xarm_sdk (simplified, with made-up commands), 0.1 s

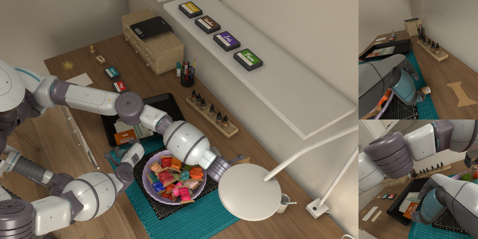R 560 135 169, -64 57 -52, 67 75 0, 27, tips 21 25 153, 22 91 154, 9 54 93. L 977 208 69, 27 27 -92, 71 -71 0, 26, tips 22 -26 153, 22 -90 155, 9 -54 93. Camera 1001 -659 1359, -16 64 -76, 97 24 0
right.set_servo_cartesian([560.3, 134.9, 168.8, 179.6, -58.6, 138.6])
right.set_gripper_position(192)
right.move_thumb(21.4, 25.3, 152.9)
right.move_index(22.1, 90.8, 154.4)
right.move_middle(8.8, 54.3, 93.0)
left.set_servo_cartesian([977.2, 208.0, 69.2, -179.8, -22.5, 44.8])
left.set_gripper_position(185)
left.move_thumb(21.5, -25.6, 153.3)
left.move_index(22.5, -89.7, 155.0)
left.move_middle(8.5, -54.1, 92.8)

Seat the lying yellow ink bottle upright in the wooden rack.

right.set_servo_cartesian([560.5, 134.7, 168.7, 179.6, -58.6, 138.6])
right.move_thumb(21.2, 25.5, 152.9)
right.move_index(21.3, 90.9, 154.7)
right.move_middle(8.8, 54.5, 92.5)
left.set_servo_cartesian([977.4, 207.4, 52.5, -179.8, -22.5, 44.7])
left.set_gripper_position(182)
left.move_thumb(21.7, -25.7, 153.5)
left.move_index(22.4, -89.9, 155.0)
left.move_middle(8.2, -54.4, 92.9)
